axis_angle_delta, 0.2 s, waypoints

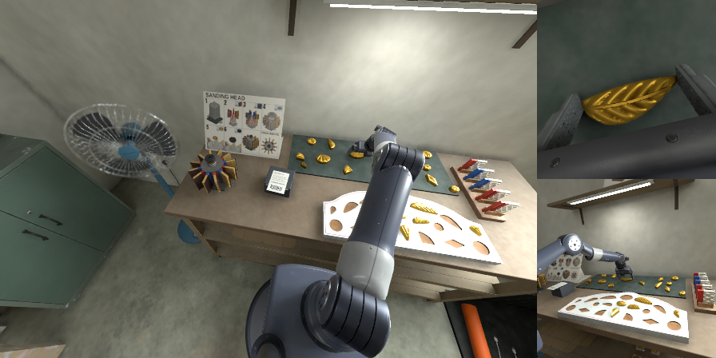R 802 -178 32, 50 5 -86, 10 -100 0, 100. Base. Camera 16 167 707, 60 12 -79, 19 -98 0

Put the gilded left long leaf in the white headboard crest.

position: 0.0 0.0 -0.1; rotation: -0.03 -0.06 1.00 0.1; gripper: 9.7
base: 0.0 0.0 0.0
